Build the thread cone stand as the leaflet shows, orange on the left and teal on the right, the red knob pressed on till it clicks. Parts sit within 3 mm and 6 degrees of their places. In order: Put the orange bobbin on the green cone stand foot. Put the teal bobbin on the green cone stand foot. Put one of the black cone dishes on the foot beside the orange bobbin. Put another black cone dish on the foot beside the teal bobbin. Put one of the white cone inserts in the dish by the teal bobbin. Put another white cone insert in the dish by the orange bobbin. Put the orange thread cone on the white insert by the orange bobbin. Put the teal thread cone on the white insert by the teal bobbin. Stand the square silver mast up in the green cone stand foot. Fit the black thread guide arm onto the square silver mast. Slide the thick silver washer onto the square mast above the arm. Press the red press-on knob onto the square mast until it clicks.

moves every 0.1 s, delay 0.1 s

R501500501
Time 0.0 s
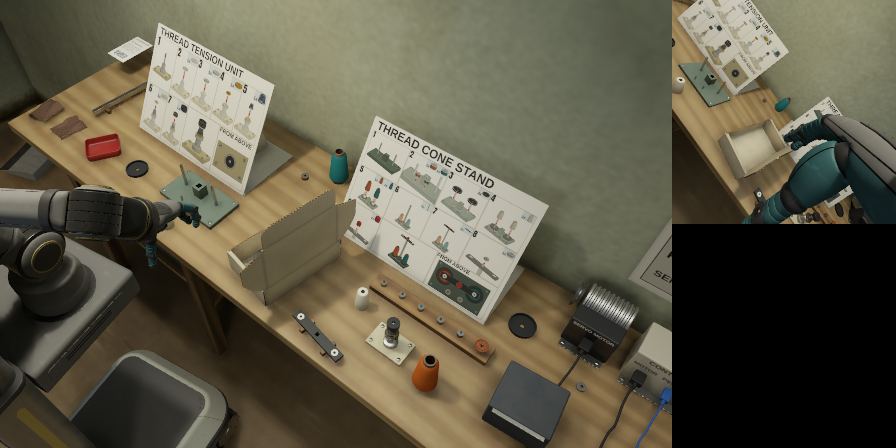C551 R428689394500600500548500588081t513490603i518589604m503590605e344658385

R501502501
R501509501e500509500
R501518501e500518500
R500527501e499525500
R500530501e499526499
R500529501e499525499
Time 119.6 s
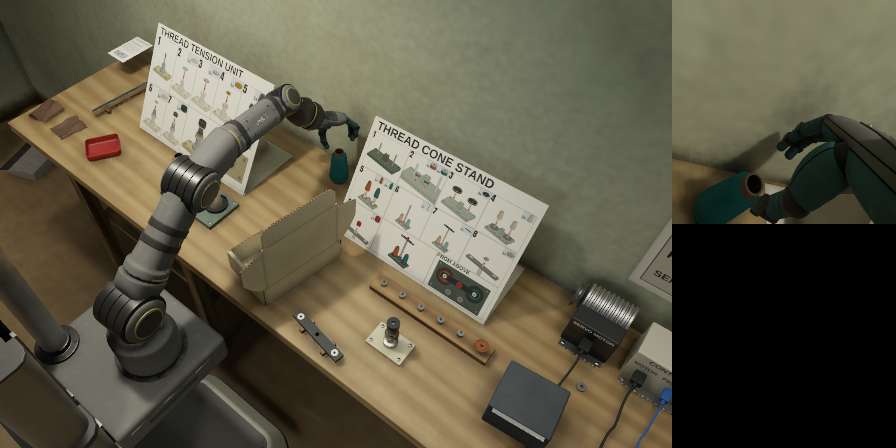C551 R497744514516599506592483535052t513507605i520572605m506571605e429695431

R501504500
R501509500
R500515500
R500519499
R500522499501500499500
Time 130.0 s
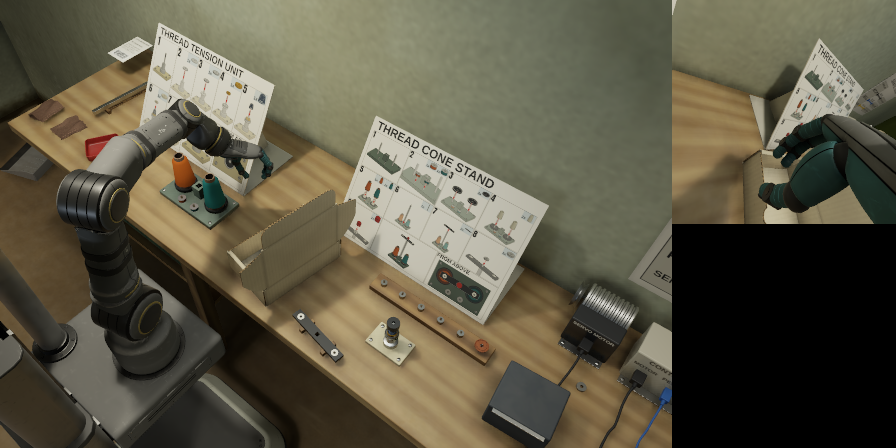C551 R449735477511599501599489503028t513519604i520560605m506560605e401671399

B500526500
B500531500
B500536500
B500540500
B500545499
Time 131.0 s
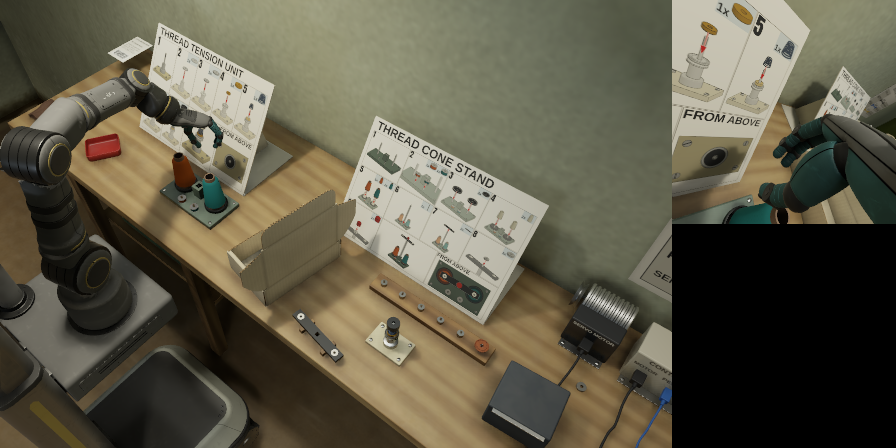C551 R416736504511599501599489503028t513519604i520560605m506560605e370671424

B500568500
B500570499
B500572499
B500574499
B500576500
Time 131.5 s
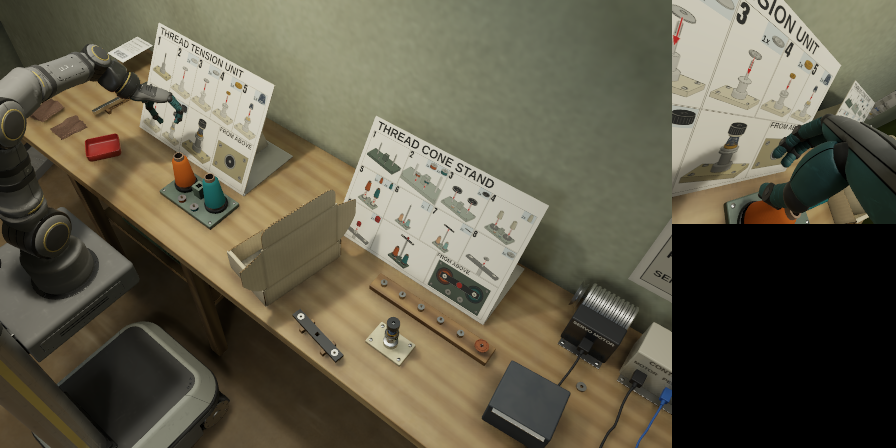C551 R389736526511599501599489503028t513519604i520560605m506560605e343671446

B500578500
B500579500
B501579499
B501579499
B500579500
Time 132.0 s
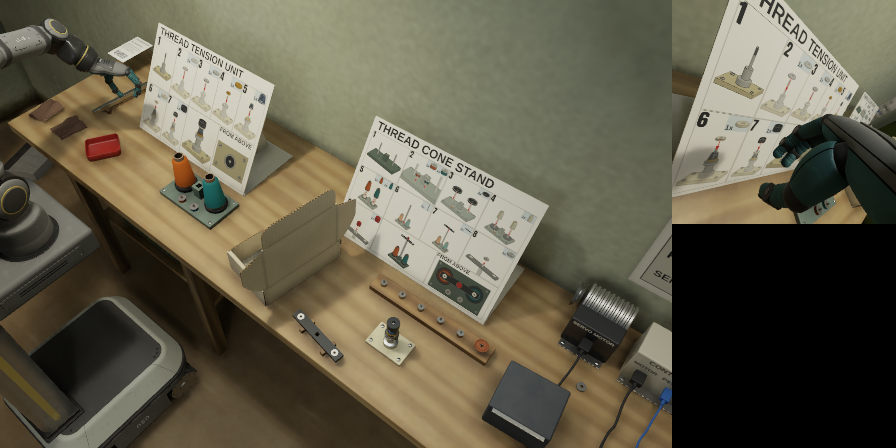C551 R358735552511599501599489503028t513519604i520560605m506560605e312671471

B500578500
B500577499
B500576499
B500575500
B500573500
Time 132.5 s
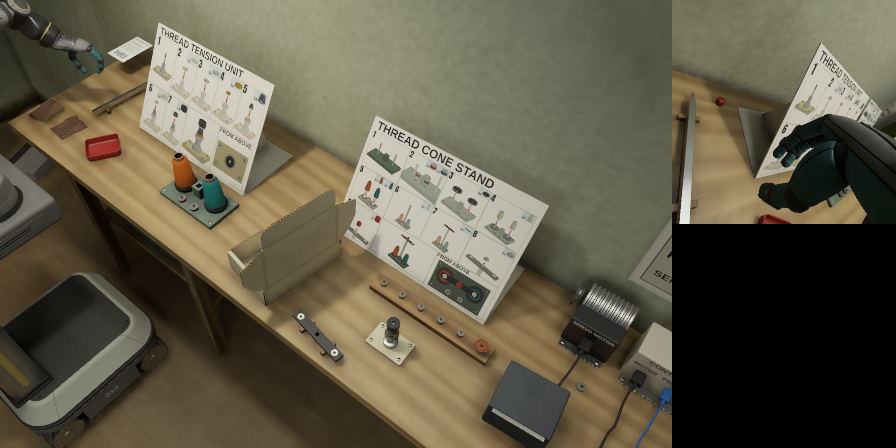C551 R327736577511599501599489502028t513519604i520560605m506560605e281671497

B500571500
B500568499
B500565499
B500561500
B500558500
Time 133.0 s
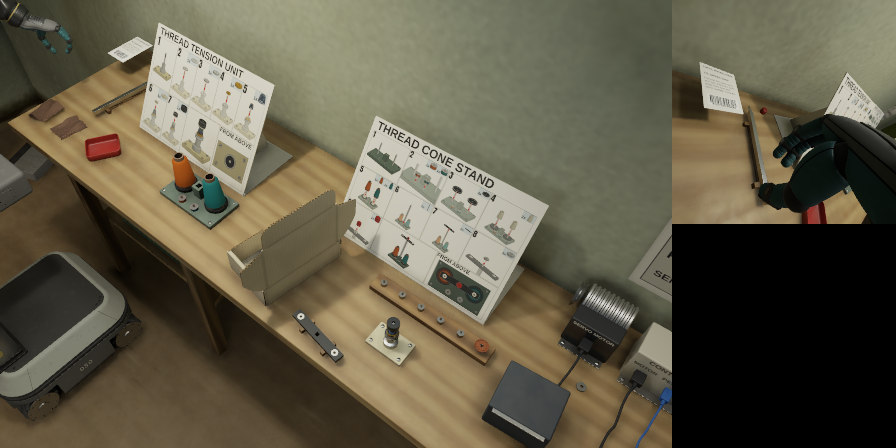C551 R300736599511599501599489502028t513519604i520560605m506560605e253671520

B500554500
B500550500
B500546500
B500542499
B500537499
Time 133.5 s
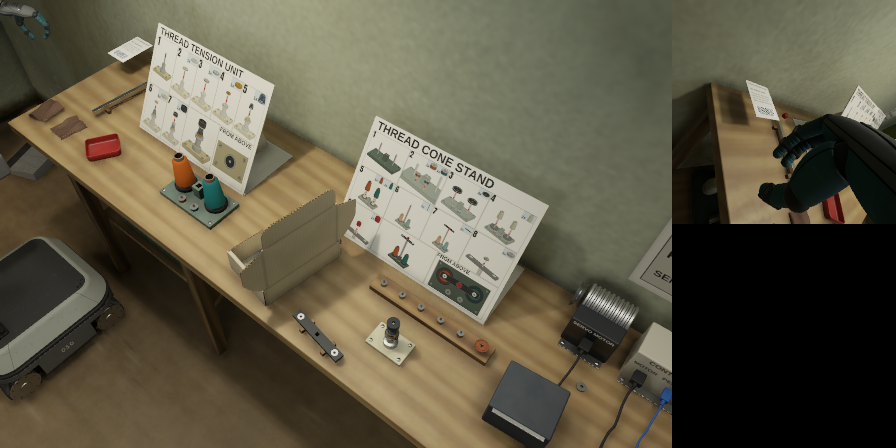C551 R279736616511599501599489502028t513519604i520560605m506560605e232671537

B500531500
B500526500
B500521500
B500516500
B500511500
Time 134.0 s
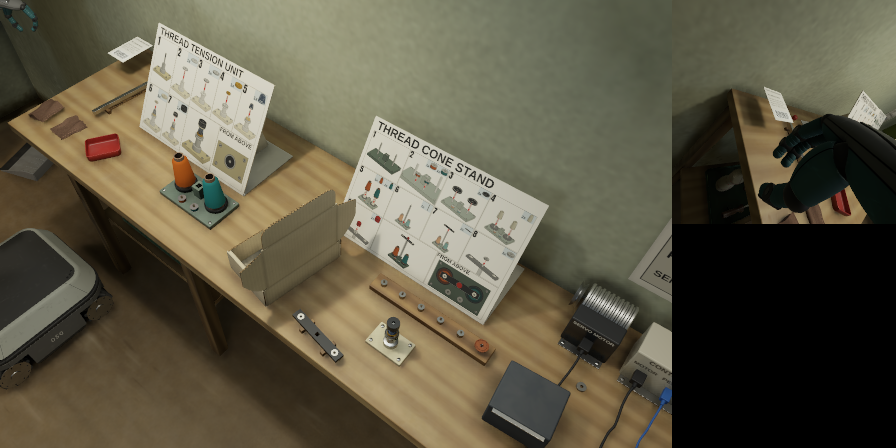C551 R268736625511599501599489502028t513519604i520560605m506560605e220671547

hold
hold
hold
R509503497500503500500
R518506493500506501500
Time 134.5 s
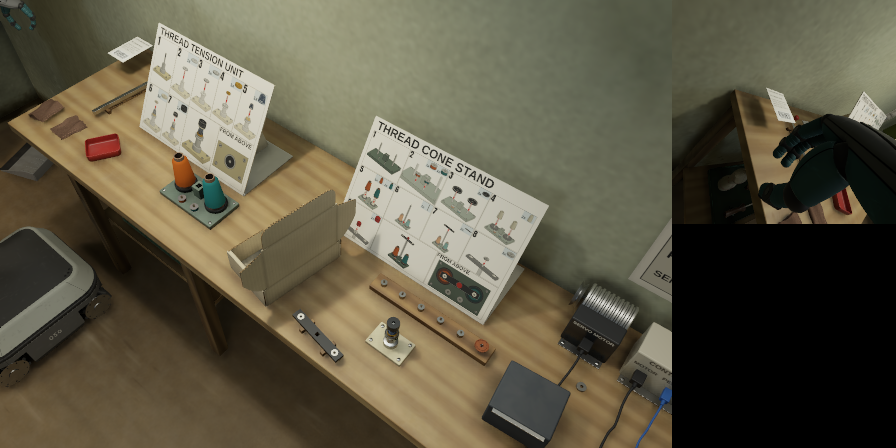C551 R267736626511599501599489502028t513519604i520560605m506560605e218671549

R531511487501510502500
R541515483501514502500
R549518480501517502500
R554520478501518502500
R556520477501519502500
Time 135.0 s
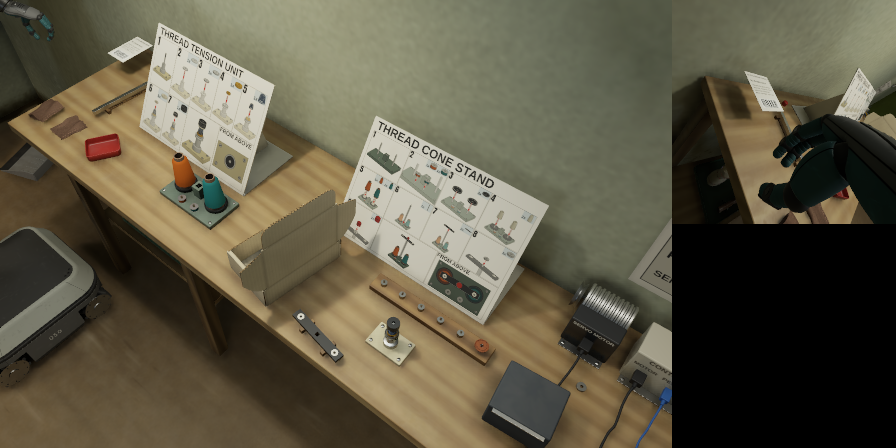C551 R283741620508600500598492483028t513519604i520560605m506560605e222672552

R556521477501519502500
R556521477501519502500
R557521478501518502500
R557521479501517502500
R557521480501516502500
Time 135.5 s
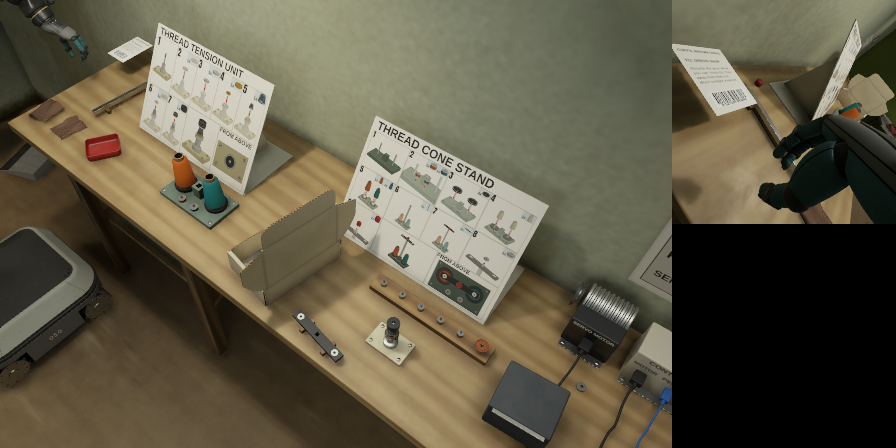C551 R308751610504600500590496456028t513519604i520560605m506560605e233677562

R557521480501515502500
R557521481501514501500
R554520482500513501500
R550519484500511501500
R540515487500509501500
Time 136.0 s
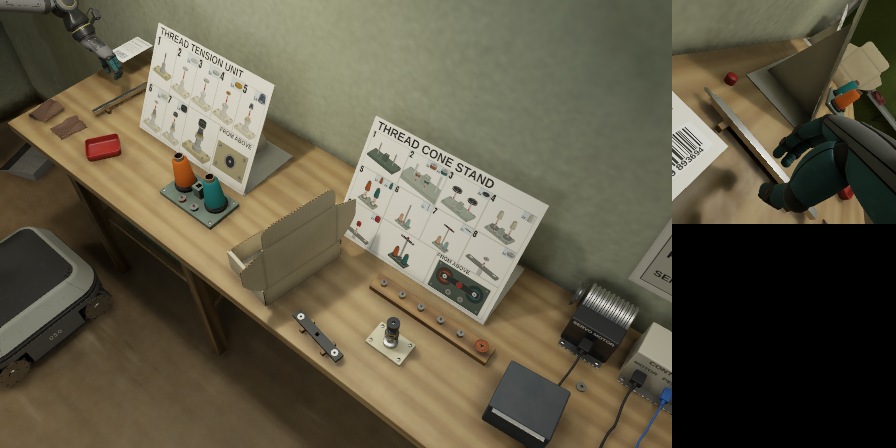C551 R332760602501600499577499437028t513519604i520560605m506560605e249689570

R530511490501507500500
R517506494
hold
R502500500
R501499500500500500500
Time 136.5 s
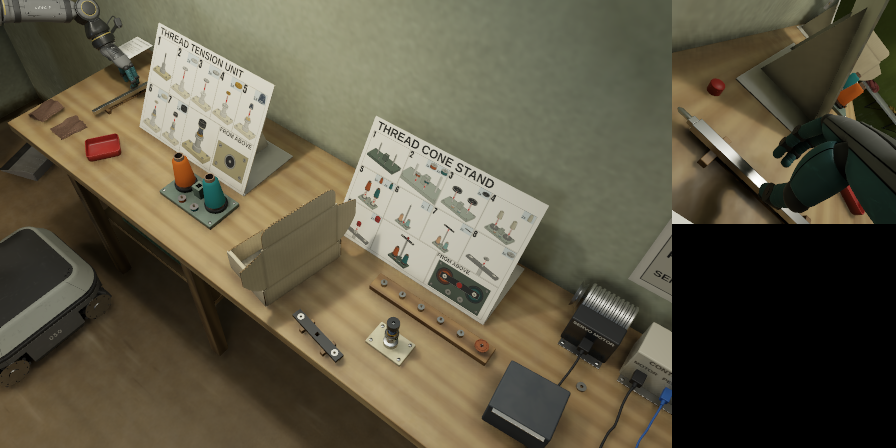C551 R343764599500600500572500431028t513519604i520560605m506560605e258699572

hold
R500500500
hold
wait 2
R499499501
hold
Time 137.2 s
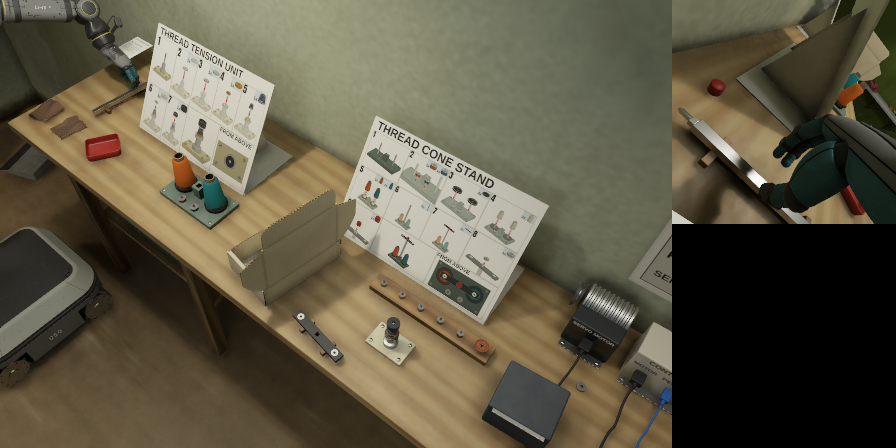C551 R343764599500600500572500431028t513519604i520560605m506560605e258699572

hold
hold
R500504499
R500508499
R500513499
R499515500
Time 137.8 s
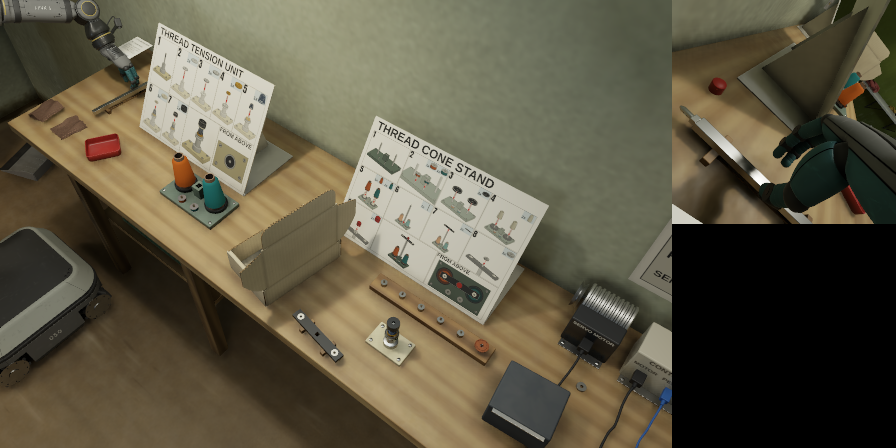C551 R342765599500600500572500431028t513519604i520560605m506560605e258699572

R499515500
R500513500
R500510500
R500507500t500502500i500499500m500498500
R500504500t500504500i500497500m500495500
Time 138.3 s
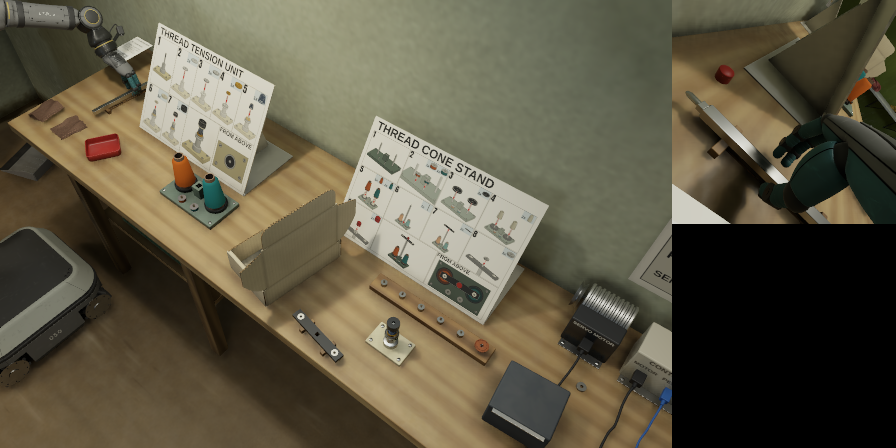C551 R342771599500600500572500431028t513519604i520560605m506560605e259701573

R500502500t500504500
R500501500t500504500i500496500m500495500
Rt500503500i500497500m500495500
Rt500503500i500496500m500495500
Rt500503500i500497500m500495500
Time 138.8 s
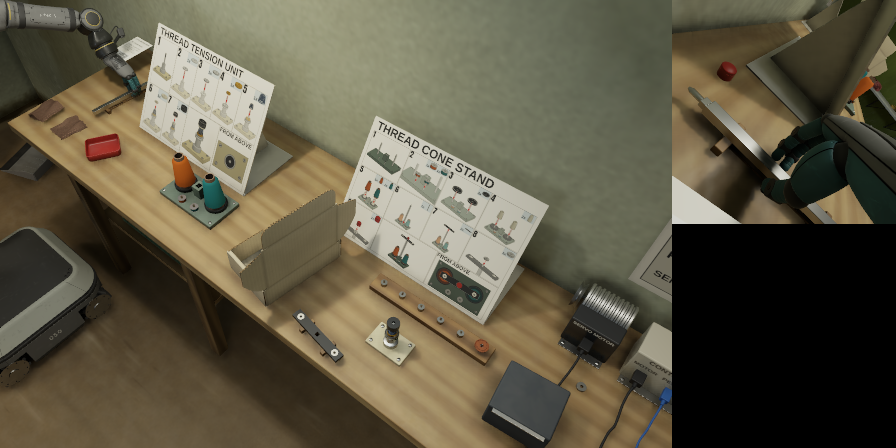C551 R342773599500600500572500431017t513524604i520556605m506553605e259701574

Rt500503500i500496500m500495500
Rt500503500i500496500m499500500
Rt500504500i500496500
Rt500499500i500496500m500501499
Rt500501500i500501500m500498499
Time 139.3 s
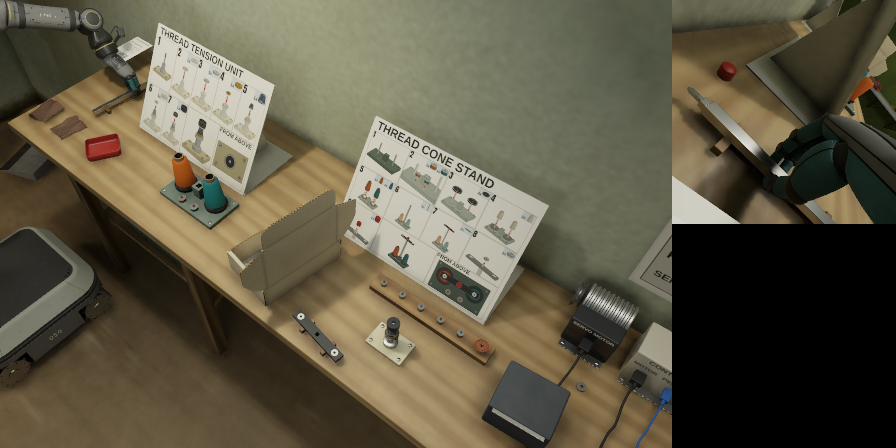C551 R342772599500600500572500431010t513528604i520550605m505551606e259701574

Rt500507498i499498499m500495499
Rt501514496i499495498m500493498
Rt501516494i499493497m500492496
hold
Ri499493497m499491496
R500495500i499493498
R500490499501500500500
R499482499503499500500
R498478497505497500500
